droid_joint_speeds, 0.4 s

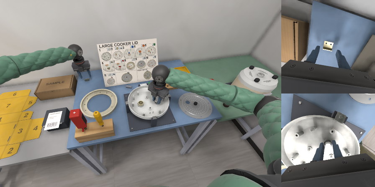R joints 46 49 -61 123 63 -99 115, 611 -194 77, 0 0 -100, -77 -64 0, 27. L joints 81 34 -99 68 -92 73 -141, 958 273 46, 0 0 -100, 8 -100 0, 54. Torso joints 782. Base. Head -10 48. Camera 144 -14 689, 66 -11 -75, -17 -99 0

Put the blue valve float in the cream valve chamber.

[0.13, -0.04, 0.08, -0.03, 0.15, -0.13, -0.05, 0.76, 0.00, 0.00, 0.00, 0.00, 0.00, 0.00, 0.00, 0.51, 0.000, 0.000, 0.000, 0.000, 0.00, 0.00]
